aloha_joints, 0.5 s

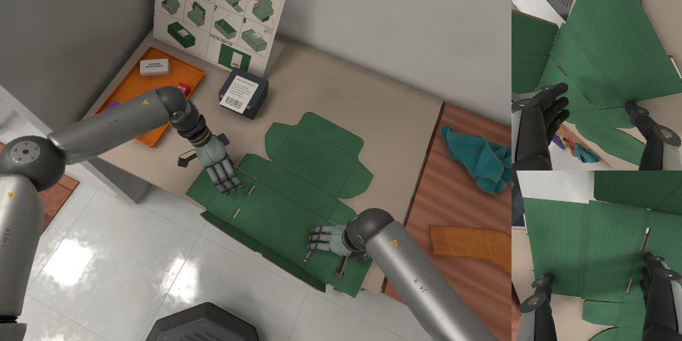R joints 100 29 -124 88 -61 10 53, 573 -200 17, 0 1 -100, -11 99 0, 126, tips 0 -75 145, 23 75 147, 0 76 146, -23 75 146. L joints 86 33 -105 63 -58 37 -12, 625 152 42, -11 -57 -82, 73 51 -45, 86, tips 0 53 145, 23 -51 147, 0 -50 147, -23 -50 147. Torso joints 680. Base. Camera 346 -40 942, 33 14 -93, 44 -90 2
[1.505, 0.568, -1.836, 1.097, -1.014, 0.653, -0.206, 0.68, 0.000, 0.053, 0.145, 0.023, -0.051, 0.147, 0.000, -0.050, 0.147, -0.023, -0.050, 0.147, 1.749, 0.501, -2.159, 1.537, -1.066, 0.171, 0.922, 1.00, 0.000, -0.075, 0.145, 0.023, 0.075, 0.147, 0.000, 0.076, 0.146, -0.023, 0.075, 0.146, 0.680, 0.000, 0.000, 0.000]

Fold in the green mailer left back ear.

[1.443, 0.738, -1.734, 1.365, -0.992, 0.505, -0.053, 0.69, 0.000, 0.054, 0.146, 0.023, -0.051, 0.147, 0.000, -0.051, 0.147, -0.023, -0.050, 0.147, 1.737, 0.500, -2.162, 1.527, -1.057, 0.170, 0.922, 0.93, 0.000, -0.071, 0.146, 0.023, 0.072, 0.147, 0.000, 0.072, 0.147, -0.023, 0.073, 0.147, 0.679, 0.000, 0.000, 0.000]
